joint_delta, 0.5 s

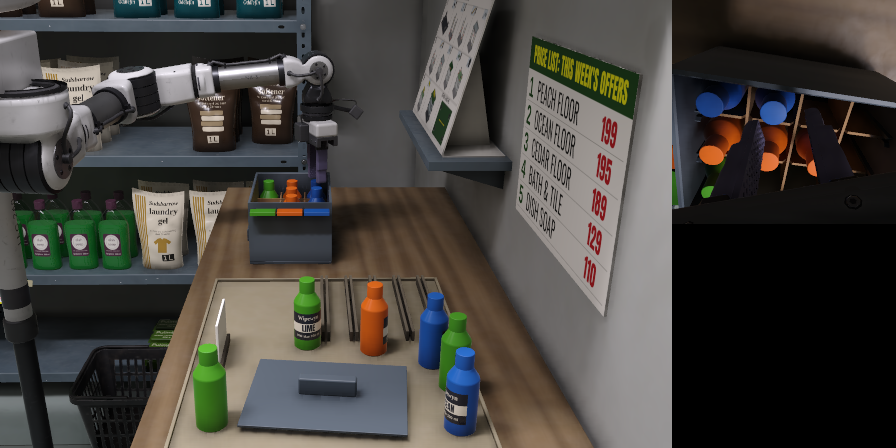R joints -83 95 86 76 -94 -95 -16, 671 427 155, 0 0 -100, 38 -93 0, 34. Torso joints 646. Base. Camera 668 -1063 587, 3 94 -34, 100 -3 1

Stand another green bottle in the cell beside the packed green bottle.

R485508482695474499318508 T503 B500500500
